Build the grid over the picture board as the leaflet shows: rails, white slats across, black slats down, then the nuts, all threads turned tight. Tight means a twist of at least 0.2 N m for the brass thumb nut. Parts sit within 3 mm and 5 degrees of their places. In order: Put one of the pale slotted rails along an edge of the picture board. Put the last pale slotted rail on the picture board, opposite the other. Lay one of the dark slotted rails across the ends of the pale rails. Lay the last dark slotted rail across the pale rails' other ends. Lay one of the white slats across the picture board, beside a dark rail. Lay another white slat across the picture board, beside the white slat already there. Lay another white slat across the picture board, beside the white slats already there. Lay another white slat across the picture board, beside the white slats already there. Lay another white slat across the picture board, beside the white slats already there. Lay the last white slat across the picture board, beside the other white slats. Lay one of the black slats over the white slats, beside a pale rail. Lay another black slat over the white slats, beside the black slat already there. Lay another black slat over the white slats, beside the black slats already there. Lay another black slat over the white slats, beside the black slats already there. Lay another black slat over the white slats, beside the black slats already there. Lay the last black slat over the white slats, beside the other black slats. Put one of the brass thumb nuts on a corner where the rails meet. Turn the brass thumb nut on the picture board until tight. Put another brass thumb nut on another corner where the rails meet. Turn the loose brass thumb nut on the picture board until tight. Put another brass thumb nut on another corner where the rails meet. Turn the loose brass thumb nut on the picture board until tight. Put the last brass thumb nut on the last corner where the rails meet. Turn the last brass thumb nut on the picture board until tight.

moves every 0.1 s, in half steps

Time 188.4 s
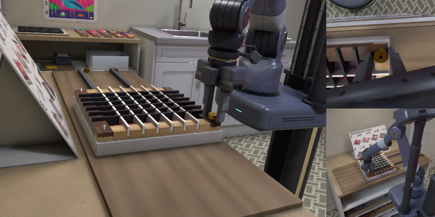C520 R533565422500600500565500424033e564444472

R501500502500462500500
hold
hold
hold
R499498502500500500467
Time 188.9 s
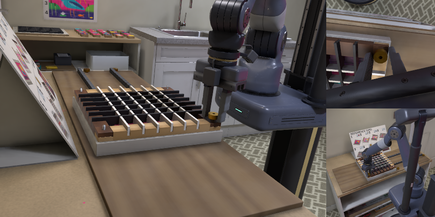C520 R533565422500600500571500430033e564444472

hold
hold
hold
hold
hold
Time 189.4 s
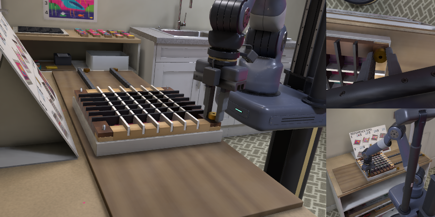C520 R533565422500600500572500430023e564444472

R501498504500526500500
R501498504500570500500
R501498504500598500500
R501498504498606501500
